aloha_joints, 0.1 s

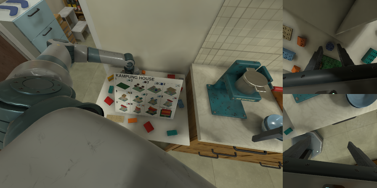R joints 122 64 -136 130 89 -69 61, 443 -359 311, 0 0 -100, 0 -100 0, 128. L joints 51 59 -83 96 66 -66 -74, 519 414 43, 0 0 -100, -91 42 0, 49. Torso joints 829. Base. Head 34 58. Camera 112 39 800, 43 30 -85, 56 -83 0
[0.890, 1.026, -1.445, 1.673, 1.152, -1.155, -1.294, 0.38, 2.129, 1.126, -2.378, 2.276, 1.557, -1.199, 1.062, 1.00, 0.829, 0.000, 0.000, 0.000, 0.597, 1.018]

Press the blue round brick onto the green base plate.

[0.868, 1.022, -1.420, 1.666, 1.146, -1.161, -1.113, 0.38, 2.129, 1.126, -2.378, 2.276, 1.557, -1.199, 1.062, 1.00, 0.829, 0.000, 0.000, 0.000, 0.598, 1.018]
